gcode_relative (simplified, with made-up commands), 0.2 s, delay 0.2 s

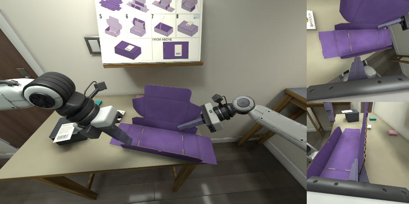R 477 -74 40, -5 79 -62, 99 -3 -11, 2. L 330 134 109, 13 -42 -90, -6 -91 42, 0. Base. Camera 154 13 458, 75 12 -65, 15 -99 0

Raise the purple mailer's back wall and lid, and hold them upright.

T1 G91 G1 X-0.6 Y0.7 Z-0.3 A-0.3 B-1.6 C0.4 S0.5
T2 G91 G1 X-1.2 Y1.3 Z1.3 A-0.1 B0.6 C-0.2 S0.0
